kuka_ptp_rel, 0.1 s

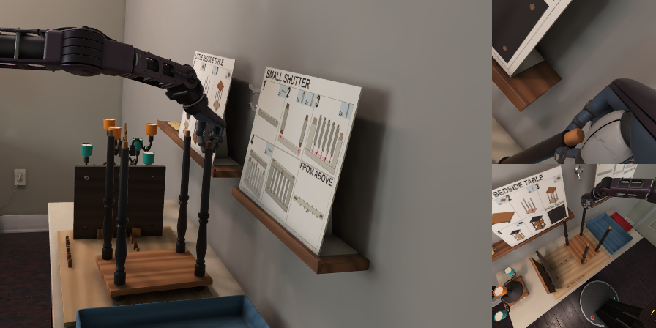R joints 95 27 -110 60 85 -43 29, 686 -151 415, 0 -1 -100, 98 18 -1, 6, tips 12 26 104, 13 52 105, 5 37 57, -8 33 51, -17 33 46. Torso joints 900. Base. Camera 271 -1474 707, 36 91 -23, 93 -35 9

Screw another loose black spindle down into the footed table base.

PTP_REL {A1 0.46, A2 -2.33, A3 -1.28, A4 -0.59, A5 -3.28, A6 -4.95, A7 11.68}
GRIP(0.0)
SET_middle({middle_x 0.0, middle_y 0.1, middle_z -1.4})
SET_ring({ring_x 0.0, ring_y 0.0, ring_z -1.5})
SET_little({little_x -0.1, little_y 0.2, little_z -0.9})
